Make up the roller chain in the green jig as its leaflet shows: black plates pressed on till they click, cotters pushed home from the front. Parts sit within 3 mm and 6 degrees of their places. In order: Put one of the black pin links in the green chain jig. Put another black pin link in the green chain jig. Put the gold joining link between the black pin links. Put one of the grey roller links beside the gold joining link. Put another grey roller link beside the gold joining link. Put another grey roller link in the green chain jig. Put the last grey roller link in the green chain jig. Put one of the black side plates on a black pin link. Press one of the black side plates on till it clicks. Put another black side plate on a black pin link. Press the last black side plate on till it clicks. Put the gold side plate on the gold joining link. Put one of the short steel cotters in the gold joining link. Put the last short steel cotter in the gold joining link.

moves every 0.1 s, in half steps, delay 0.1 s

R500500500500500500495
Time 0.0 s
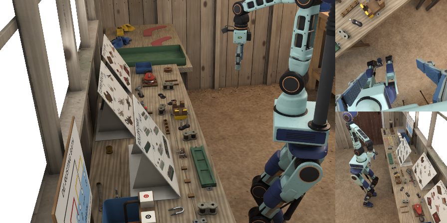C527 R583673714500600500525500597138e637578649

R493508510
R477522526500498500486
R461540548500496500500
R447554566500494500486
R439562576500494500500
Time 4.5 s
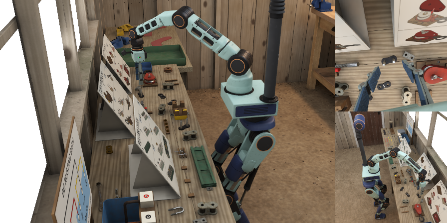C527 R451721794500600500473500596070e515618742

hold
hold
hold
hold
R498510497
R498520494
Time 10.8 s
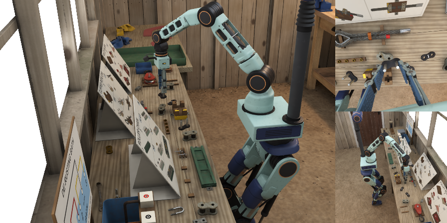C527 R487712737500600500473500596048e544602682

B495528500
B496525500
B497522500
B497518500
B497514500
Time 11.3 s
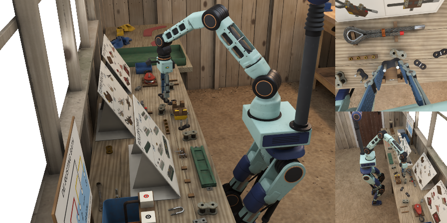C527 R491712724500600500473500596048e547602669

B498510500
B499506500
hold
B500503500
B500507500
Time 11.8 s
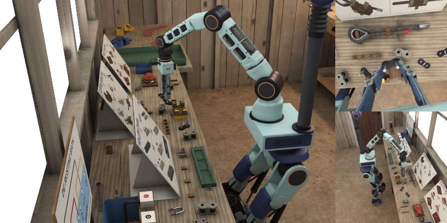C527 R491712721500600500473500596048e548602666

B500511500
B500515500
B500520500
B500523500
B500526500
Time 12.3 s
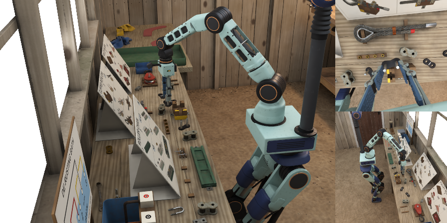C527 R492712712500600500473500596048e549602657

B500529500
B500532500
B500534500
B500536500
B500537500
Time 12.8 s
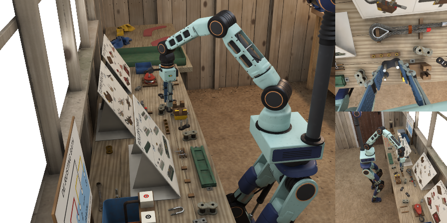C527 R494712695500600500473500596048e551602640

B500538500
B500538500
B500538499
B500537499
B500536500
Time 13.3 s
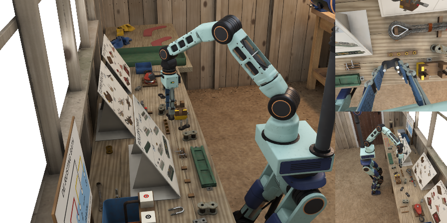C527 R496712675500600500473500596048e553602619

B500535500
B500533500
B500531500
B499528500
B499524500
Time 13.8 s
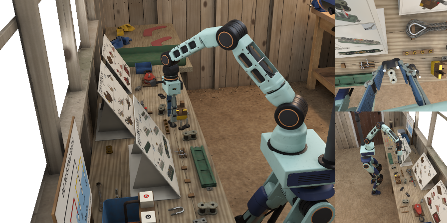C527 R498712657500600500473500596048e554602602

B500520500
B500517500
B500513500
B500509500
B500505500
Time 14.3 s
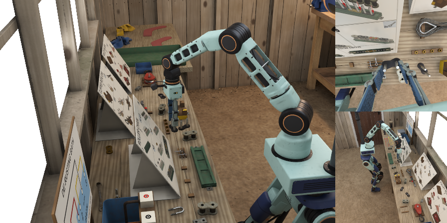C527 R499712649500600500473500596048e555602594

hold
hold
hold
R517500483500504500500
R539500462500506500500
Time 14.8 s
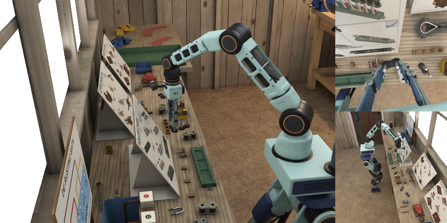C527 R500712647500600500474500597048e556601593

R561498441500510500500
R572498428500512500500
R579498421499514498500
R580502423499514498500
R571522431498512497500
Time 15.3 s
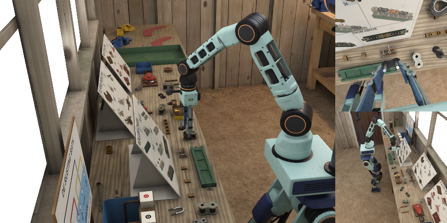C527 R519712628499600501485499599048e571588581

R558542443498510497500
R531550468499506498500
R512546489
R503528498
hold
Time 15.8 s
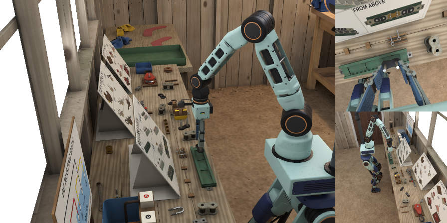C527 R527723620500600500490500599048e571588580

R500498500
hold
hold
R500506503495502504500
R502512506490502507500
R503516510485502511500
